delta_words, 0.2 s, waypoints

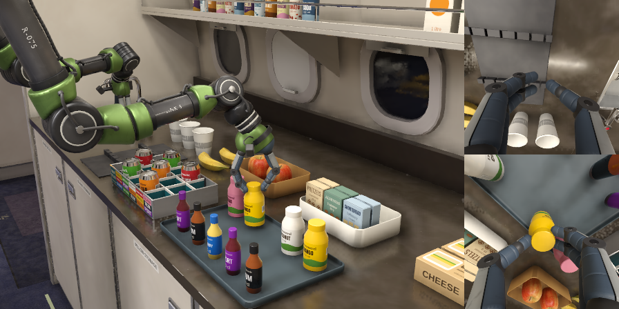R 48 467 1129, 0 100 0, -100 0 9, 27, tips 0 -22 144, 12 22 146, -12 23 146. L -388 452 1712, 0 100 0, -52 0 85, 12, tips 0 15 145, 12 -14 147, -12 -14 146. Base. Camera 579, 0 32 95, 100 1 0

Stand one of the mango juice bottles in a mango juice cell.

R left 1 up 42 away 1 tipaway 0 close 15t500515495i500486496m500487496 L right 0 open 1t500500500i500500500m500500500 B500500500
